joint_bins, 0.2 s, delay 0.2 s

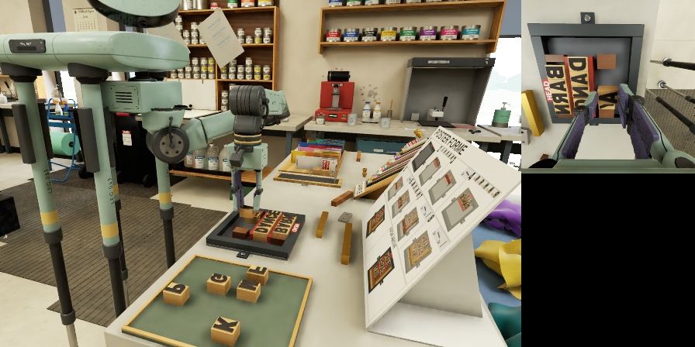R joints -47 103 70 132 67 96 1, 531 -126 65, 0 0 -100, -100 0 0, 33. Torso joints 618. Base. Camera 787 -818 365, -29 91 -29, 95 31 2

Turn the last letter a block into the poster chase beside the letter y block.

128 126 133 130 133 125 127 60 128 128 128 128
